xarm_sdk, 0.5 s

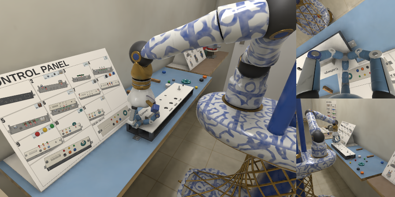R 350 344 47, 0 0 -100, 87 50 0, 13, tips 0 -15 131, 12 6 130, -13 7 131. Base. Camera 72 783 433, 44 -76 -48, -86 -51 3
arm.set_servo_cartesian([350.1, 343.9, 47.0, 179.9, 0.3, 119.7])
arm.set_gripper_position(78)
arm.move_thumb(0.0, -15.4, 131.1)
arm.move_index(12.2, 6.5, 130.3)
arm.move_middle(-12.7, 6.6, 130.7)
base.move(0.0, 0.0, 0.0)

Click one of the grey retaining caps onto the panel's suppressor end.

arm.set_servo_cartesian([350.0, 343.8, 40.6, 179.9, 0.3, 119.7])
arm.set_gripper_position(0)
arm.move_thumb(0.0, -8.4, 127.1)
arm.move_index(3.1, 0.5, 124.3)
arm.move_middle(-2.7, 0.6, 123.7)
base.move(0.1, 0.0, 0.0)
